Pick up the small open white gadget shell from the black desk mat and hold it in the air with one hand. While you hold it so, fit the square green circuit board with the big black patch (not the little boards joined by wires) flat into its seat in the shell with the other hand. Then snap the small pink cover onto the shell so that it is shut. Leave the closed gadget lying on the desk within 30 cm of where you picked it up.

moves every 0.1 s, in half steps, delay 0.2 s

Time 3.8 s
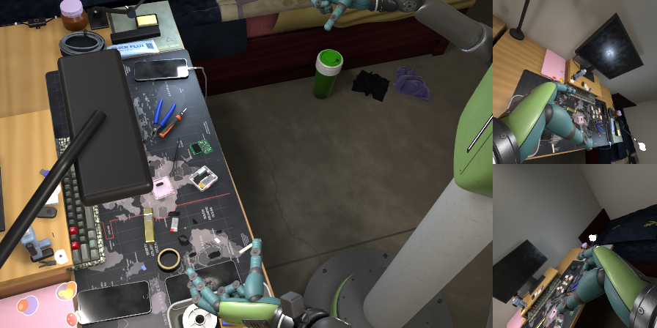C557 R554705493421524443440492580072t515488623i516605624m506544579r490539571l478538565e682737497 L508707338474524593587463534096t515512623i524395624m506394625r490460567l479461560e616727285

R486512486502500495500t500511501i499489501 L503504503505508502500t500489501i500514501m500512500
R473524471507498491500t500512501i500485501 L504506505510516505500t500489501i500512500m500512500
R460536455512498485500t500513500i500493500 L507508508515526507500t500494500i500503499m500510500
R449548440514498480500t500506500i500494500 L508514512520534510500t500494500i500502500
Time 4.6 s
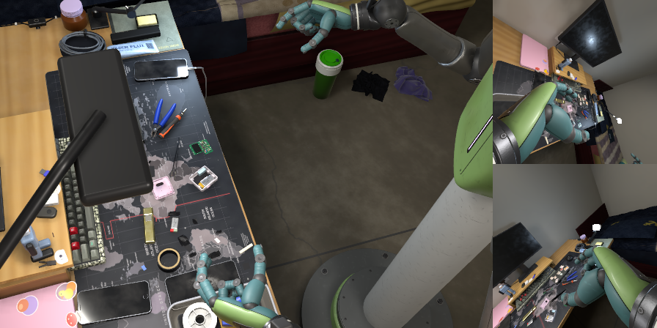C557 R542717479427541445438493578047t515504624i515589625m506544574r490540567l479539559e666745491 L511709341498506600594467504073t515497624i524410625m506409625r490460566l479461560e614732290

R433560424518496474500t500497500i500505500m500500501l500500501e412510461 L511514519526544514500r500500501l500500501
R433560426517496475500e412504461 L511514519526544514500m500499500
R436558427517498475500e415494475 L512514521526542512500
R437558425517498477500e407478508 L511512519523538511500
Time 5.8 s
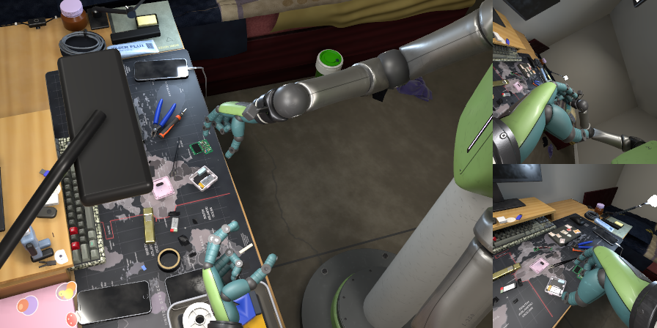C557 R501758433466589469432500573044t515507624i515587625m506544575r490540566l478539560e606736476 L519714349564474572575500433072t515496624i524410625m507410625r490460566l478461560e589737308

R492560490
R496546495
R497532497
R499518498
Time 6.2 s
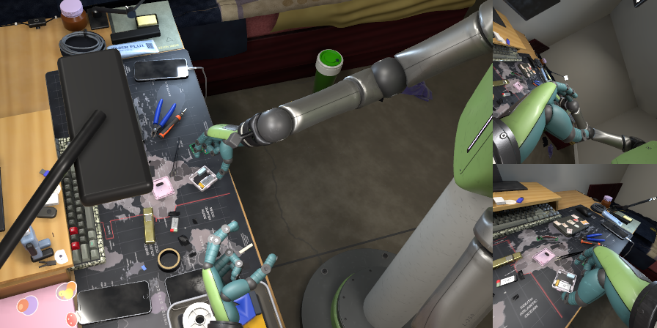C557 R497772428470591471431500573044t515507624i515587625m506544575r490540566l478539560e603736469 L519714349564474572575500433072t515496624i524410625m507410625r490460566l478461560e589737308

hold
hold
Rt500501500i500499500
R500502500t500504500i500496500
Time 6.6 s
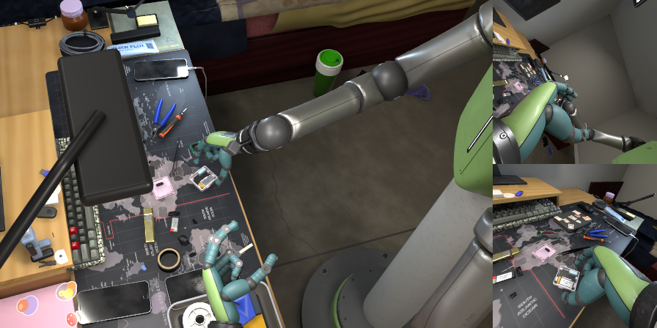C557 R497777428469591471431500573044t515507624i515587625m506544575r490540566l478539560e604737468 L519714349564474572575500434072t515496624i524410625m507410625r490460566l478461560e589737308

R500506500t500513500i501487500m500500498r500500498l500500498
R502508499500498500500t500504500i500496500m500500499r500501500l501500500
R502508499t500498500i500502500r500500501
R501508502500498500500m500500501
R501508502500496500500
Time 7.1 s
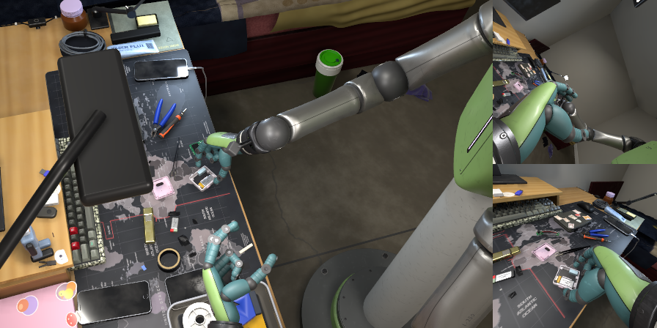C557 R497778428470591470431500572032t515514624i515579625m506544573r490540565l479539559e604737468 L519714349564474572575500434072t515496624i524410625m507410625r490460566l478461560e589737308

R502510499t500499500
R502510499
R500510500
R498510501
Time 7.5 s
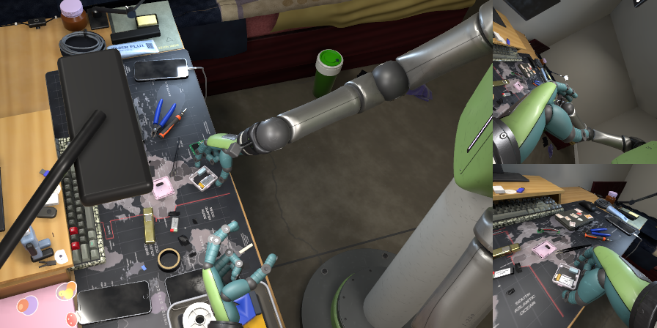C557 R498780428470591470429500571040t515509624i515584625m506544574r490540566l479539560e605737468 L519714349564474572575500434072t515496624i524410625m507410625r490460566l478461560e589737308

R500510500
R500510500
R500510500
R500500500
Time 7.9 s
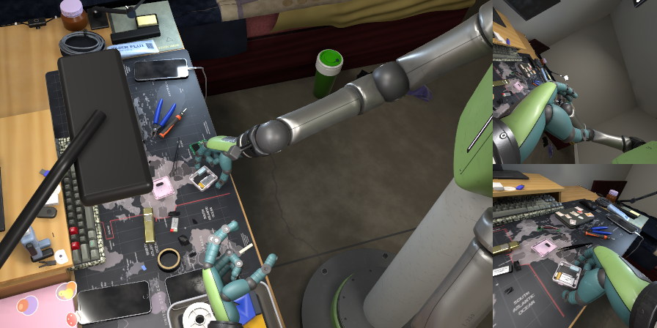C557 R497782428470591470429500571040t515509624i515584625m506544574r490540566l479539560e605737468 L519714349564474572575500434072t515496624i524410625m507410625r490460566l478461560e589737308

hold
R500500500
hold
hold
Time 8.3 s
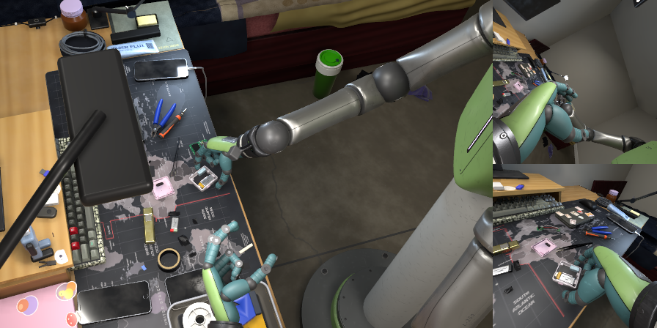C557 R497782428470591470429500571040t515509624i515584625m506544574r490540566l479539560e605737468 L519714349564474572575500434072t515496624i524410625m507410625r490460566l478461560e589737308

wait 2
Rt500503500i500497500
Rt500505500i500495500
hold
Rt500504500i500495500
Rt500503500i500495500
Rt500503500i500495500
Rt500504500i500495500
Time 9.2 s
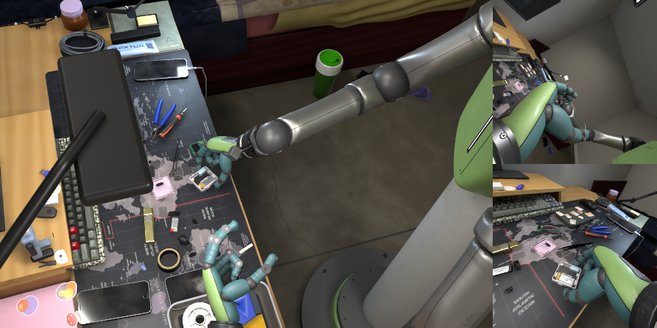C557 R497782428470591470429500571033t515514624i515580625m506544574r490540566l479539560e605737468 L519714349564474572575500434072t515496624i524410625m507410625r490460566l478461560e589737308

R500500500
Rt501515497i501485497m500500497r500500498l500500498
Rt502525494i503475493r500500497
Rt502528493i503472492m500500497l501500497
Rt502530493i503471492m500500497r500500497
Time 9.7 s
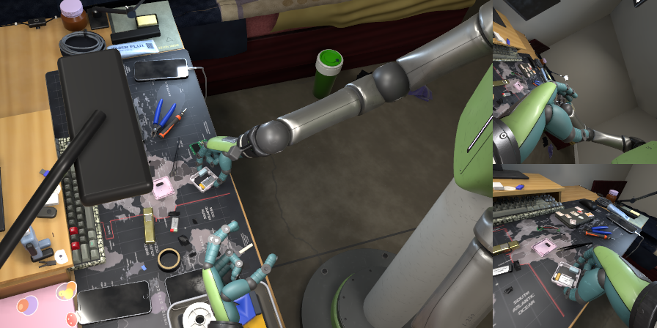C557 R497782428470591470429500571028t515517624i515576625m506544573r490540565l479539559e605737468 L519714349564474572575500434072t515496624i524410625m507410625r490460566l478461560e589737308

Ri503472492m500500497r500500497l501500497
Rm500500497
Rt502530492m500500497r500500497l500500498
R500498500m500500497r500500497l500500498
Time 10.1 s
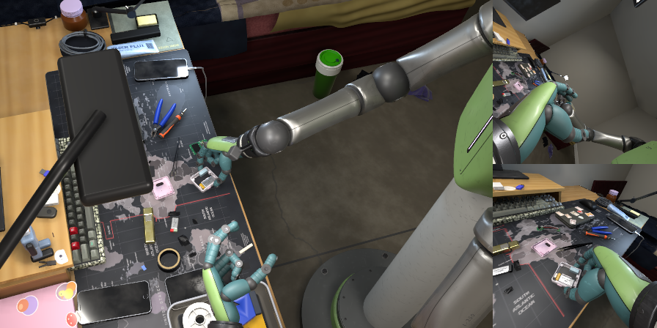C557 R497782428470591470429500571027t515517624i514575625m506544569r490540561l479539555e605737468 L519714349564474572575500434072t515496624i524410625m507410625r490460566l478461560e589737308

R500492500
R500484500m500500497r500501498l500501498
R504468499501494502500
R508454497501486504500
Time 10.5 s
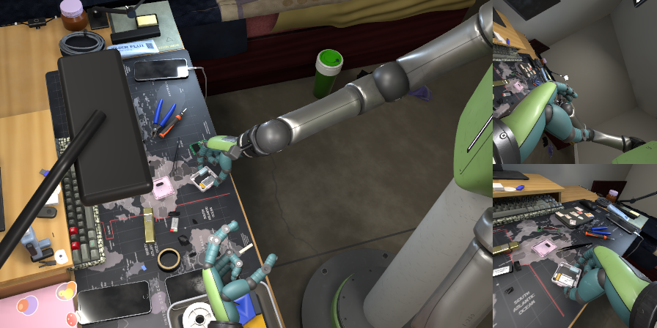C557 R497781428470591470429500571027t515517624i514575625m506544566r490540559l479539553e605737468 L519714349564474572575500434072t515496624i524410625m507410625r490460566l478461560e589737308

R515440495500476506500m500501498r500501499l500501499
R522430490498464507500 L501500502
R528422488497454510500e510484571 L501500508503500497500
R529420487498450511500r499501499l500501499e507476578 L502502518507500495500
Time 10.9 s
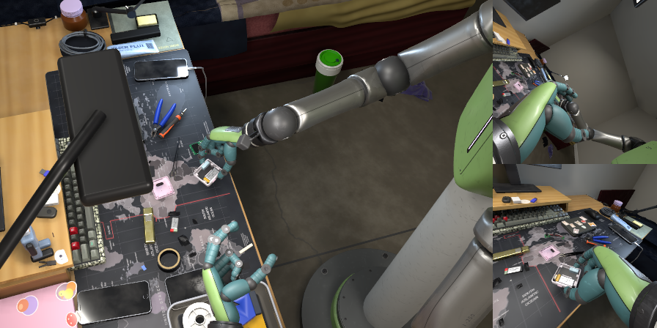C557 R501768426472589465418497557028t515517624i514575625m506545563r490541557l478541552e607737476 L519714349564474572575500434072t515496624i524410625m507410625r490460566l478461560e589737308

R530418489498448513500e502468578 L505502537510498492500
R529422487498448511500 L505502551514498486500
R529420487498448511500t501529492r500502499 L505504562517498483500
R529416487498446511500 L506504570521498482500
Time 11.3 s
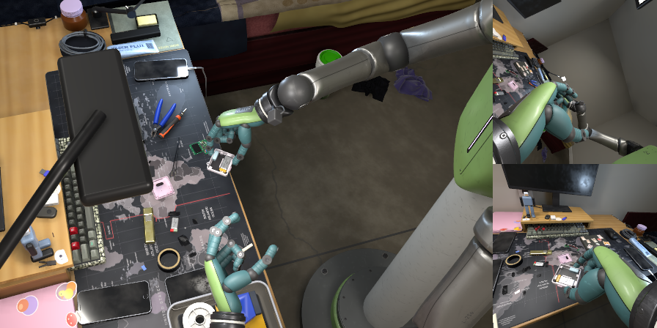C557 R507753424478587457405490528028t515517624i514575625m506545562r490542556l478542551e608733488 L520714354562467571575500434072t515496624i524410625m507410625r490460566l478461560e591739310

R529418487498446511500 L507504572522498484500
R529418487498448511500 L507504572521498482500
R529418487498448511500 L508504571521496482500
R529416485498446511500 L509504573521496482500
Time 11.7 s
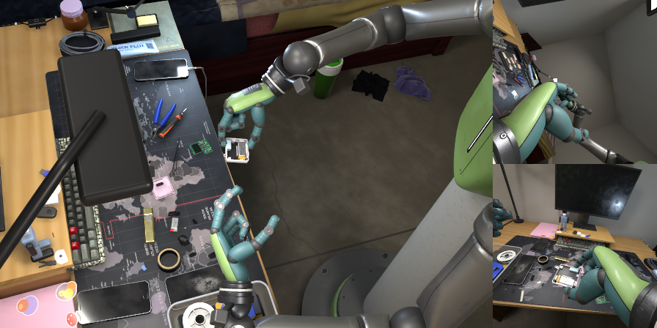C557 R514736420489586450402481489028t514517624i514575625m506545562r490543556l478542551e606723502 L521714369556449565576501435072t515496624i524410625m507410625r490460566l478461560e596745321

R527416486498448511500 L508504571521498482500e529516541
R527418486498448511500 L508504571521498482500e527512533
R527420486498448511500 L512502570523498481500
R527422486498450511500 L515498571524498479500
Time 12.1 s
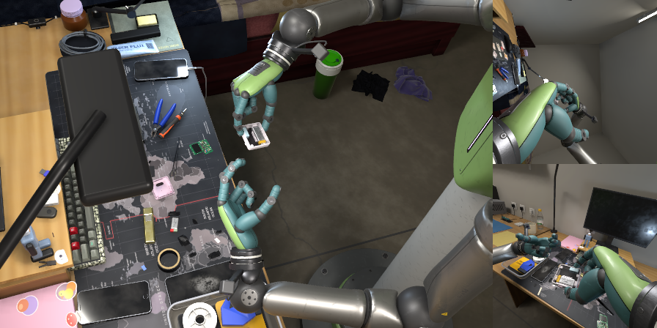C557 R522716417503585448418472450028t514517624i514575625m506545562r490543556l478542551e600709509 L522715386546430556578500437072t515496624i524410625m507410625r490460566l478461560e604751335

R521438488499460509500 L520494567526500478500
R516454490498472505500 L523492564528500477500
R509474495499484503500 L521492560528500477500e543502555
R503490497 L519492553523500481500e532500535
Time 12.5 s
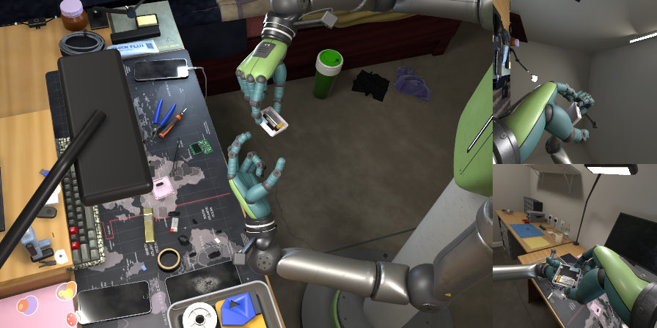C557 R527702414513585449439467428028t514517624i514575625m506545562r490543556l478542551e594703507 L526713400532414540578500438072t515496624i524410625m507410625r490460566l478461560e613753351

R499498498500498500500 L514496540518500485500e523500522
L509498526511500490500e514500514
L505500513e506500506
R500500500 Le503500501
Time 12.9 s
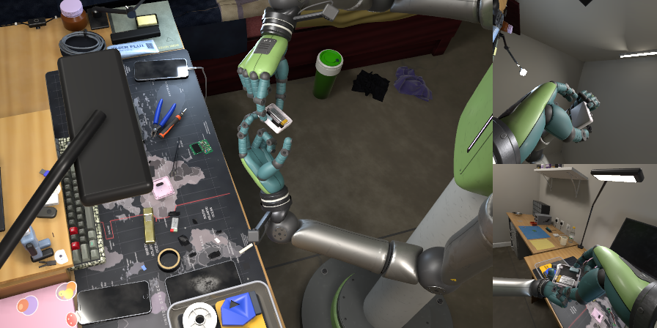C557 R528701414514585450442466426028t514517624i514575625m506545562r490543556l478542551e593703506 L528711408523407528578500438072t515496624i524410625m507410625r490460566l478461560e617753356

L500500500500500500500
hold
L500500500t500499500i500502500m500502500
L501498502503502503500t500494500i500503500m500503500e489500500
L501496504509502507500t500499500i500502500m500502500e479498501
L500494506515504514500t500493500i500504500m500504500l501500499e467498503
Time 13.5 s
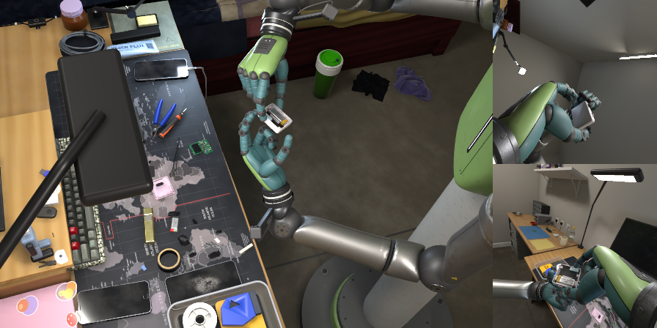C557 R528701414514585450441466426028t514517624i514575625m506545562r490543556l478542551e593703506 L529711409521406527578500438071t515496624i524410625m507410625r490460566l478461560e618753357

L500492506518506515500t500502500i500499500m500499500l501500500e459496504
L502486506513504512500i500499500m500499500e468496501
L504484505507502508500e482498496
L505484502504502505500e491500493
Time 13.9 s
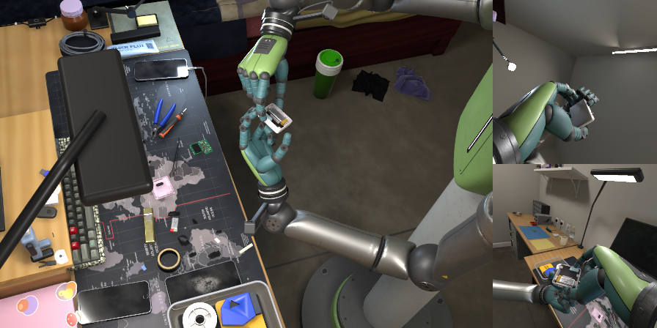C557 R528701414514585450441466426028t514517624i514575625m506545562r490543556l478542551e593703506 L529710410531406515575514436064t515492625i524413625m506413625r490460566l479461559e611752357

L504488501e496500489
Le499500492
hold
hold
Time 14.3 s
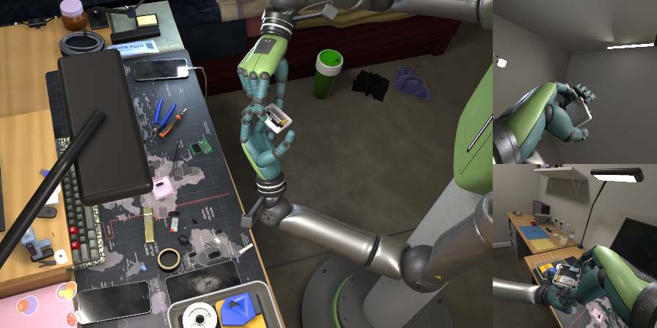C557 R528701414514585450441466426028t514517624i514575625m506545562r490543556l478542551e593703506 L530707410534407513574518436068t515495625i524412625m507412625r490460566l479461560e609752356

Lt500495500i500505500m500505500
L500500500
Li500505500m500505500
Lt500496500i500505500m500505500
Lt500496500i500505500m500505500
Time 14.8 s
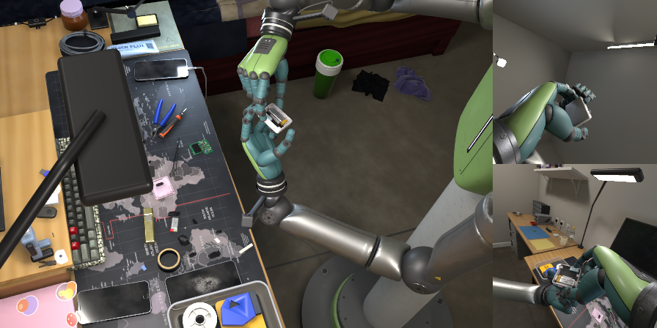C557 R528701414514585450441466426028t514517624i514575625m506545562r490543556l478542551e593703506 L530707410534407513574518436061t515491625i524415625m506415625r490460566l479461560e609752355

Lt500496500i501500500m500501500
Lt500496500i500499500m500499500
Lt500496500
Lt500496500
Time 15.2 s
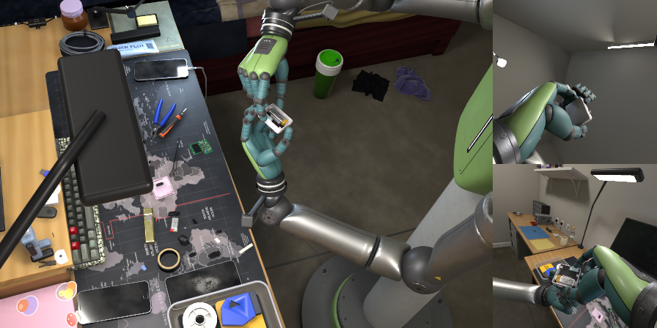C557 R528701414514585450442466426028t514517624i515575625m506545562r490543556l478542551e593703506 L530707411534407513574518436053t515487625i524418625m507419625r490460566l479461560e609752355

Rt503529492 Lt500496500
Lt500494499i500504500m500504499
Lt501481496i499511499m499511498r500500498l500500498
Lt502469492i499518498m499517496r500500497
Lt503466490i498519497m499518495l501500497
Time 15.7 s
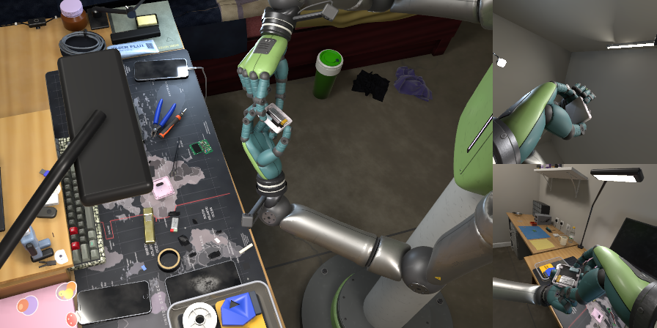C557 R528701414514585450441466426028t514517624i515575625m506545562r490543556l478542551e593703506 L530707410534407513574518436051t515483624i524417625m507417625r490460566l479461560e609752355

Lt503465489i499520497m500519495r500500497
Lr500500497l501499497
hold
Li498519497r500500497l500500498
Lr500499497l500500498
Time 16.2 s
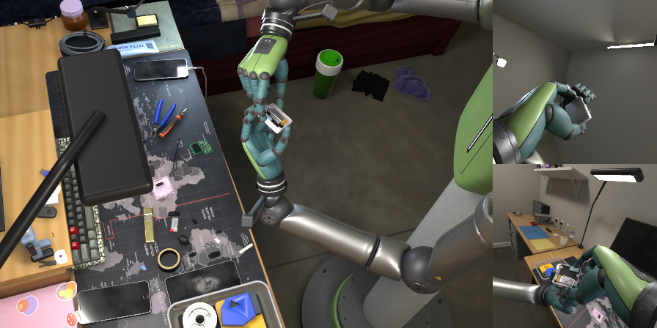C557 R528701414514585450441466426028t514517624i515575625m506545562r490543556l478542551e593703506 L530707411534407513574518436048t515482624i524419625m507419625r490460562l479461556e609752355

Rt502515498i502485498
Rt500501500i500500501 Lr500499498l500499498
Rt500499500i500501500
Rt500499500i500501500
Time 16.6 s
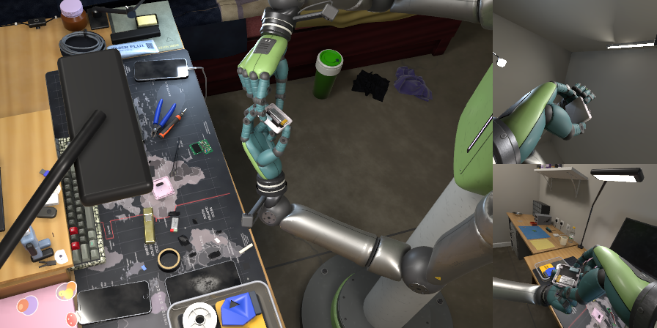C557 R528701414514585450442466426028t514517624i515576625m506545562r490543556l478542551e593703506 L530707410534407513574518436048t515482624i524419625m507419625r490459558l479460553e609752355

Rt500498499i500501499 Lr500499499l500499499
Rt500498500i500502500
Rt500491500i500509500m500499504r500498504l500499503
Rt501493500m500499506r500499503 Lr499499499
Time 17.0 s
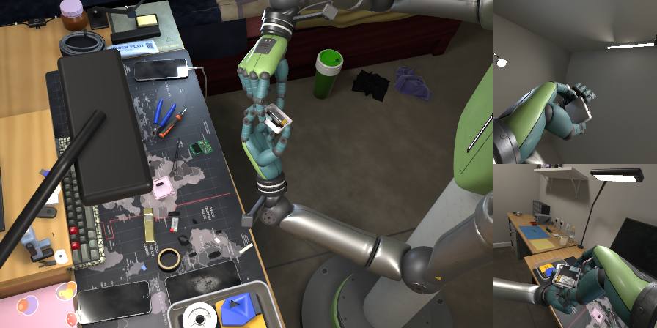C557 R528701414514585450441466426032t514514624i514578625m506545562r490543556l478542551e593703506 L530707410534407513574518436048t515482624i524419625m507419625r490459557l478459552e609752355

Rt501495500i501505500r500498507l501498506
Rt501499500m500500506r500499504l500499503
R502496499m500500506r500500504l500500503
R504490501t500501500m500500505r500500502l500500502
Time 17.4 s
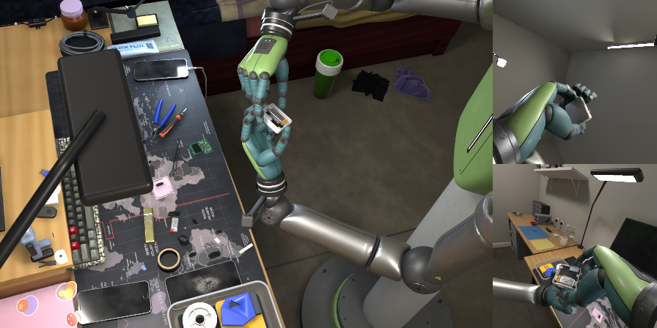C557 R528701414514585450441466426042t515507624i515586625m506544568r490541561l478540555e593703506 L530707410534407513574518436048t515482624i524419625m507419625r490458556l478458551e609752355

R508480504m500500503r500500502
R510470505r500500502
R513462506r500500502l501500501
R515458505r500499501
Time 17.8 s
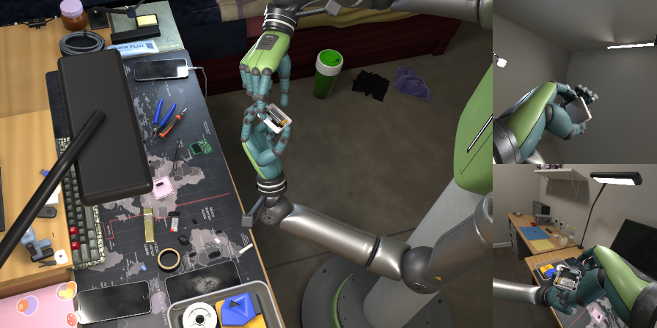C557 R529697414514585450441466426042t515508624i515585625m506543574r490541564l478540558e593701507 L530707411534407513574518436048t515482624i524419625m507419625r490458556l478458551e609752355

R512462504r500499501
R510472503l500499501
R507482502
R503492501
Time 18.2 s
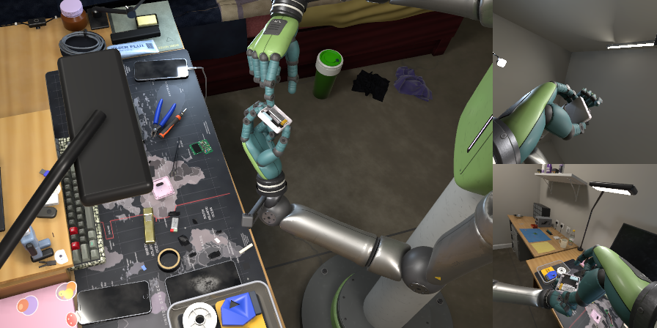C557 R532689415514585450441466426042t515508624i515585625m506543574r490540566l479540559e592698509 L530707410534407513574518436048t515482624i524419625m507419625r490458556l478458551e609752355

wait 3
Ri500501500
Rt500495501i499506501
Rt500488501i500513500
Rt500483499i500517498
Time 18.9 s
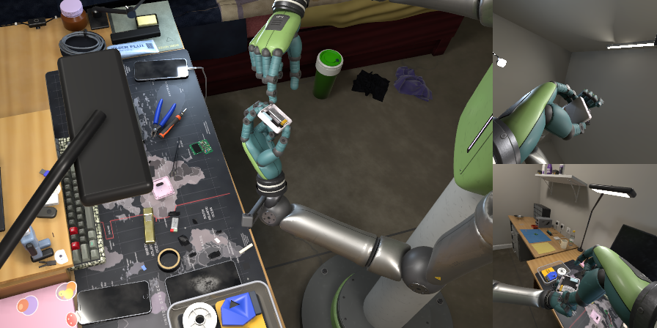C557 R532688416514585450441466426042t515508624i515585625m506543574r490540566l478539559e592697509 L530707410534407513574518436048t515482624i524419625m507419625r490458556l478458551e609752355

Rt500485498i500514498
Ri500508498
hold
hold
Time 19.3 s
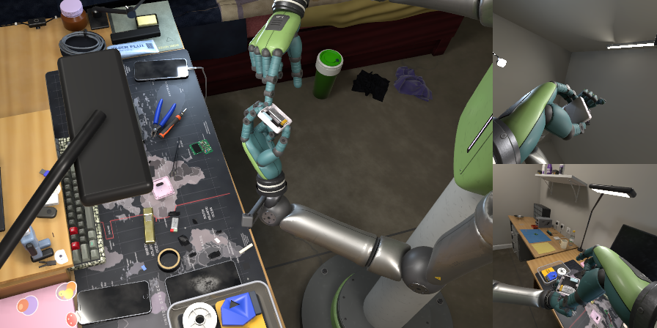C557 R532688416514585450441466426066t515492624i515603624m506543574r490540566l478539559e592697509 L530707410534407513574518436048t515482624i524419625m507419625r490458556l478458551e609752355

hold
R494502513503502501500t500505501i500495501
R487508528506504500500t500511501i500490501
R477514549511508500500t500513501i500489500e510482522
